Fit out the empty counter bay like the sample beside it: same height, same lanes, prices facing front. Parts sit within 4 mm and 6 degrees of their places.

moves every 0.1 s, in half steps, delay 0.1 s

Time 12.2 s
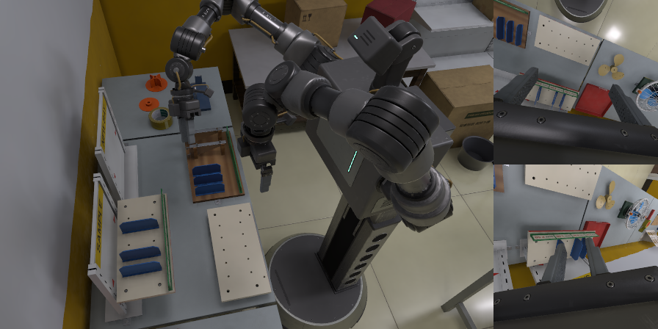C552 R463724437507578438561447440030e490653533 L515687385500600500533500406110e560599339

R459608545480526514500
R463604557486528514500
R470602571492528516500
R476598579498528516500e543574555
R484594588504528514500e547566553
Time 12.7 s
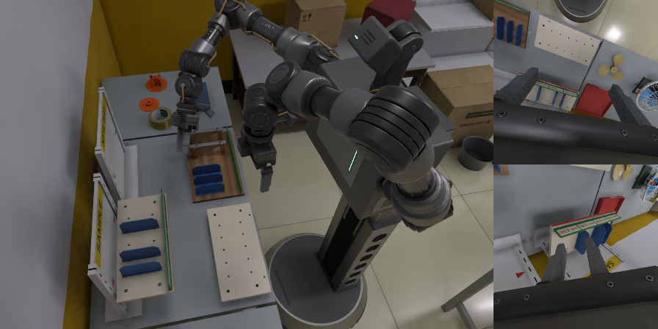C552 R455749451484571432554448433030e497673546 L515687385500600500533500406110e560599339

R488590594508528514500e549552547
R494584598510526514500
R498582600512524512500
R504578604516524512500
R509574608518522510500
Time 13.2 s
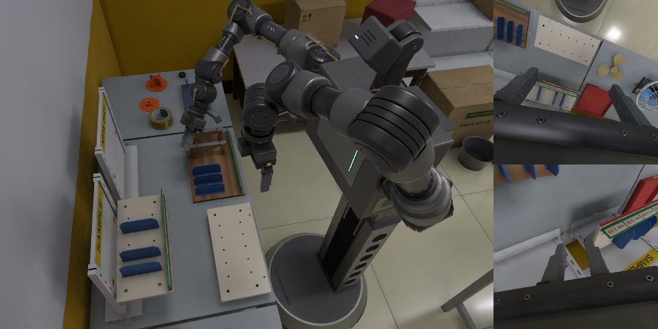C552 R454768472465574442544458421030e507682555 L515687385500600500533500406110e560599339

R515570612520522510500
R519564614520520510500
R523562615524520509500
R525556615524518507500
R529554617526518505500
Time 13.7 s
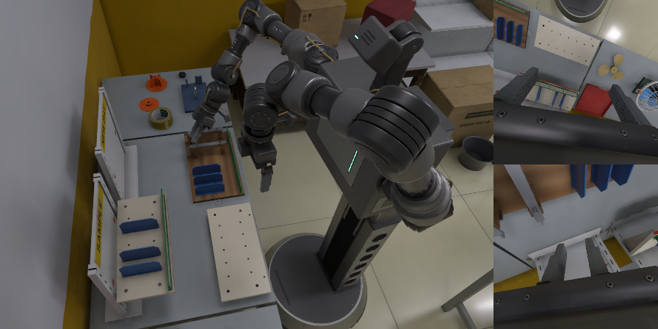C552 R458785501450579465531478407030e519686563 L515687385500600500533500406110e560599339

R531548617526516505500
R531540607526514505500
R526530591522512505500
R522520564516508504500
R513512540510506502500
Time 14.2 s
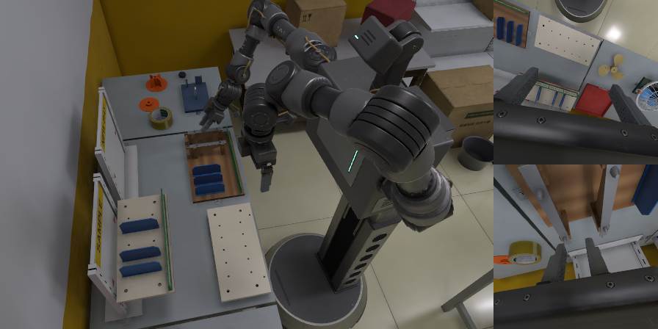C552 R464794524444582485522496402030e525686566 L515687385500600500533500406110e560599339

R506504518
R502502506
hold
R500500500
hold
R492514498
R478542495e465528479
